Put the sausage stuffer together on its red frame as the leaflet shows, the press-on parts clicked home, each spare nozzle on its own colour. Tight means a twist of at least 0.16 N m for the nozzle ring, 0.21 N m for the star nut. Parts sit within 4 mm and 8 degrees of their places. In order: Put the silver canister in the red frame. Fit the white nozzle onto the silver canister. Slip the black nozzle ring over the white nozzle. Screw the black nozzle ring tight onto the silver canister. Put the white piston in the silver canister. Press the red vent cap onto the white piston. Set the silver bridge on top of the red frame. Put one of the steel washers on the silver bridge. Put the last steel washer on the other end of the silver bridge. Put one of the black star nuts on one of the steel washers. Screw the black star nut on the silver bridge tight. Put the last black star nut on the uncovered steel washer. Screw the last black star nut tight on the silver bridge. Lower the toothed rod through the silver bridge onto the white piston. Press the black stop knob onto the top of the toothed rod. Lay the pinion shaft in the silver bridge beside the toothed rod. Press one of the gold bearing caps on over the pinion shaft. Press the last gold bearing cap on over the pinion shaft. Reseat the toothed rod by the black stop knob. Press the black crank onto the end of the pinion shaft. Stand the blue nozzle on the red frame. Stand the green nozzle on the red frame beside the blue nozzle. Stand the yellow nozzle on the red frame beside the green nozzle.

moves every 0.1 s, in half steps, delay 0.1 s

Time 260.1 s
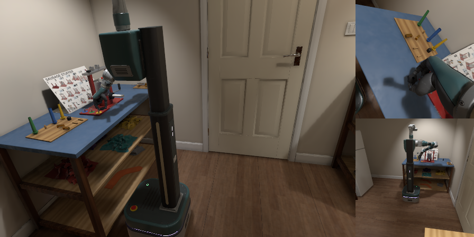C525 R367628578506600498405505470014t515527624i515566625m507545563r490543556l478542551e430538645

R544492507501478510500
R518498501501490504500t501514496i502487496
Rt500508498i501492499r500500499l500500499
R500500497t500507498i501493499
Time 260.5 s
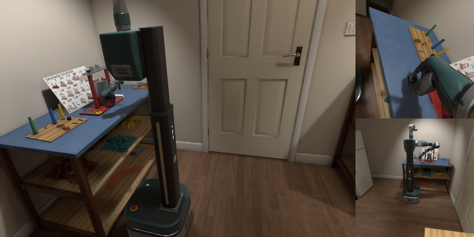C525 R377626580498600499411498454014t516527624i515567625m507545563r490543556l478542551e445538647

Rl501500500
Rr500500501 B500498500
Rt501507499 B500490500
B501480500
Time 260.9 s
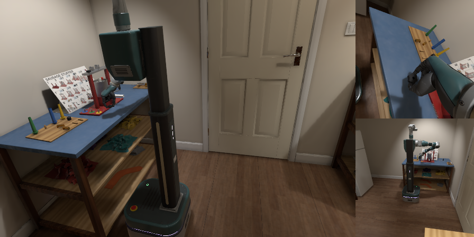C525 R377626580499600499411498454015t515527624i515567626m507545563r490543556l478542551e445538647

B501470500
B501462500
B501457500
B501455500
